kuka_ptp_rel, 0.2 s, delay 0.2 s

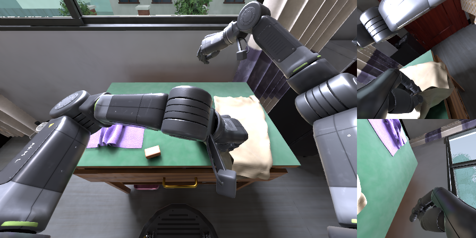R joints 105 25 -70 54 96 -64 -67, 737 -133 380, 54 -6 -84, 12 99 0, 0, tips 11 65 114, 21 43 119, 3 64 128, -12 52 122, -28 54 110. L joints 94 9 -71 123 65 -77 37, 333 -132 309, 11 -7 -99, -28 95 -10, 0, tips 18 -47 123, 22 -58 128, 4 -50 127, -13 -47 122, -27 -49 109. Torso joints 169. Base. Head 0 39. Camera 171 -1 631, 65 0 -76, 0 -100 0

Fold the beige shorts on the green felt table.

R: PTP_REL {A1 0.33, A2 1.37, A3 -0.85, A4 2.38, A5 -0.97, A6 -0.98, A7 6.29}
R: GRIP(36.2)
R: SET_thumb({thumb_x -2.1, thumb_y -30.3, thumb_z 3.6})
R: SET_index({index_x 0.4, index_y 25.9, index_z 2.4})
R: SET_middle({middle_x -1.0, middle_y 22.8, middle_z 2.2})
R: SET_ring({ring_x -0.6, ring_y 23.4, ring_z 0.6})
R: SET_little({little_x -1.1, little_y 23.6, little_z 1.1})
L: PTP_REL {A1 -1.21, A2 3.16, A3 0.57, A4 2.28, A5 0.66, A6 0.37, A7 -0.56}
